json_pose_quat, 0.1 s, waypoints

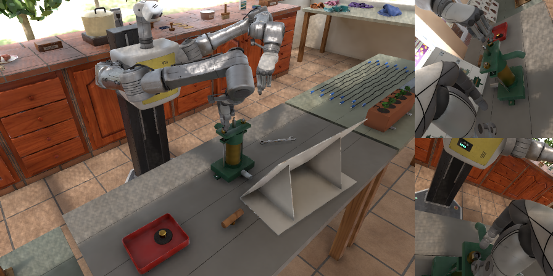R 657 -62 235, 0 0 -100, -87 48 0, 11, tips 15 31 134, 16 70 135, 7 47 80, -11 43 71. L 600 204 266, 0 0 -100, -49 87 0, 12, tips 15 -31 134, 16 -70 135, 7 -47 80, -11 -43 71. Base. Camera 1269 -652 765, -63 53 -57, 65 76 -3
{"right": {"position": [0.657, -0.062, 0.235], "rotation": [0.001, 0.508, -0.862, -0.001], "gripper": 0.011, "thumb": [0.015, 0.031, 0.134], "index": [0.016, 0.070, 0.135], "middle": [0.007, 0.047, 0.080], "ring": [-0.011, 0.043, 0.071]}, "left": {"position": [0.600, 0.204, 0.266], "rotation": [0.000, -0.253, 0.967, 0.000], "gripper": 0.012, "thumb": [0.015, -0.031, 0.134], "index": [0.016, -0.070, 0.135], "middle": [0.007, -0.047, 0.080], "ring": [-0.011, -0.043, 0.071]}, "base": [0.000, 0.000, 0.000]}

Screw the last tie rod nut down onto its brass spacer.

{"right": {"position": [0.658, -0.062, 0.226], "rotation": [0.000, 0.510, -0.860, -0.001], "ring": [-0.011, 0.044, 0.071]}, "left": {"rotation": [0.000, -0.250, 0.968, 0.002], "middle": [0.007, -0.048, 0.079], "ring": [-0.010, -0.043, 0.071]}}
